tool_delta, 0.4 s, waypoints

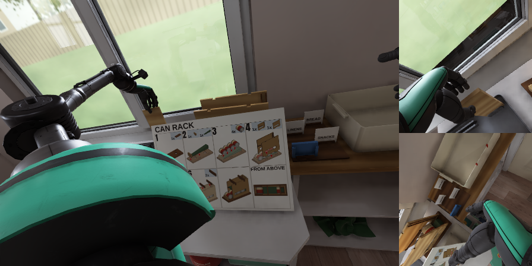R 338 179 327, -71 47 52, 63 75 19, 96, tips 15 -12 123, 21 106 124, 4 106 125, -13 107 122, -28 104 102. L -297 276 714, 0 100 0, -23 -1 -97, 37, tips 15 -21 124, 21 -73 125, 4 -73 125, -13 -73 122, -28 -76 109. Base. Head 63 27. Camera 520, -14 54 83, 97 25 0

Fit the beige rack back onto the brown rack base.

R500500500t500500500 L500500554500500500486t500494500i500508500m500508500r500510500l500508500 B500500500
